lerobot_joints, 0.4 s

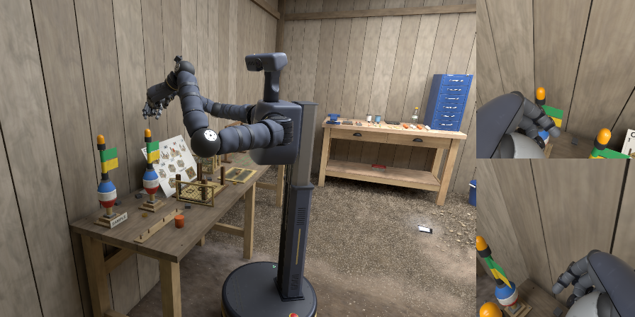R joints 84 57 -59 96 -94 63 -120, 614 -207 1208, 7 66 -75, 99 -11 0, 25, tips 15 19 124, 15 75 125, 6 44 74, -10 40 66, -21 40 59. L joints 86 33 -43 107 70 -90 83, 539 53 1293, 6 -64 -77, -100 -9 0, 19, tips 15 -23 125, 15 -72 126, 6 -43 74, -10 -40 66, -22 -40 59. Torso joints 720. Base. Camera 376 1264 1428, -14 -95 -29, -99 14 2
{"right_j1.pos": 84.0, "right_j2.pos": 56.8, "right_j3.pos": -59.3, "right_j4.pos": 96.5, "right_j5.pos": -93.9, "right_j6.pos": 63.0, "right_j7.pos": -120.4, "right_grip.pos": 26, "right_thumb_x.pos": 15.5, "right_thumb_y.pos": 18.8, "right_thumb_z.pos": 124.1, "right_index_x.pos": 15.0, "right_index_y.pos": 74.6, "right_index_z.pos": 125.4, "right_middle_x.pos": 6.3, "right_middle_y.pos": 43.7, "right_middle_z.pos": 73.8, "right_ring_x.pos": -9.9, "right_ring_y.pos": 40.1, "right_ring_z.pos": 65.8, "right_little_x.pos": -21.5, "right_little_y.pos": 39.6, "right_little_z.pos": 59.4, "left_j1.pos": 86.0, "left_j2.pos": 32.5, "left_j3.pos": -42.7, "left_j4.pos": 106.5, "left_j5.pos": 69.8, "left_j6.pos": -90.3, "left_j7.pos": 83.2, "left_grip.pos": 20, "left_thumb_x.pos": 15.1, "left_thumb_y.pos": -23.0, "left_thumb_z.pos": 124.6, "left_index_x.pos": 15.2, "left_index_y.pos": -71.6, "left_index_z.pos": 126.0, "left_middle_x.pos": 6.1, "left_middle_y.pos": -43.1, "left_middle_z.pos": 74.2, "left_ring_x.pos": -9.7, "left_ring_y.pos": -40.2, "left_ring_z.pos": 65.8, "left_little_x.pos": -21.7, "left_little_y.pos": -39.5, "left_little_z.pos": 59.3, "t1.pos": 719.8, "forward.pos": 0.0, "left.pos": 0.0, "turn_left.pos": 0.0}

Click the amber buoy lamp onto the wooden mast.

{"right_j1.pos": 84.4, "right_j2.pos": 58.7, "right_j3.pos": -57.6, "right_j4.pos": 90.6, "right_j5.pos": -88.9, "right_j6.pos": 66.0, "right_j7.pos": -130.2, "right_grip.pos": 26, "right_thumb_x.pos": 15.2, "right_thumb_y.pos": 18.4, "right_thumb_z.pos": 124.1, "right_index_x.pos": 14.9, "right_index_y.pos": 74.5, "right_index_z.pos": 125.4, "right_middle_x.pos": 6.3, "right_middle_y.pos": 43.4, "right_middle_z.pos": 73.4, "right_ring_x.pos": -9.9, "right_ring_y.pos": 40.1, "right_ring_z.pos": 65.4, "right_little_x.pos": -20.9, "right_little_y.pos": 39.6, "right_little_z.pos": 58.6, "left_j1.pos": 86.0, "left_j2.pos": 32.6, "left_j3.pos": -42.7, "left_j4.pos": 106.5, "left_j5.pos": 69.9, "left_j6.pos": -90.2, "left_j7.pos": 83.2, "left_grip.pos": 20, "left_thumb_x.pos": 15.2, "left_thumb_y.pos": -22.9, "left_thumb_z.pos": 124.7, "left_index_x.pos": 15.1, "left_index_y.pos": -71.7, "left_index_z.pos": 126.0, "left_middle_x.pos": 5.7, "left_middle_y.pos": -43.2, "left_middle_z.pos": 73.9, "left_ring_x.pos": -9.7, "left_ring_y.pos": -40.2, "left_ring_z.pos": 65.9, "left_little_x.pos": -21.6, "left_little_y.pos": -39.5, "left_little_z.pos": 59.3, "t1.pos": 719.8, "forward.pos": 0.0, "left.pos": 0.0, "turn_left.pos": 0.0}
